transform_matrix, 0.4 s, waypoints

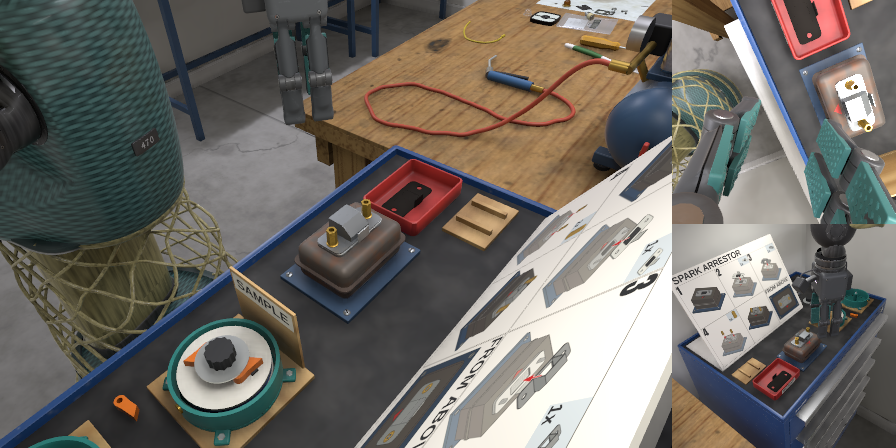R 618 -96 182, 1 0 -100, 59 -81 0, 50. Camera 894 -516 438, -38 64 -67, 88 47 -5
matrix: 0.805 0.593 0.007 0.618 0.593 -0.806 0.004 -0.096 0.008 0.001 -1.000 0.182; gripper: 0.050

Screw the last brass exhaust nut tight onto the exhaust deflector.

matrix: 0.806 0.592 0.006 0.618 0.592 -0.806 0.004 -0.097 0.008 0.000 -1.000 0.181
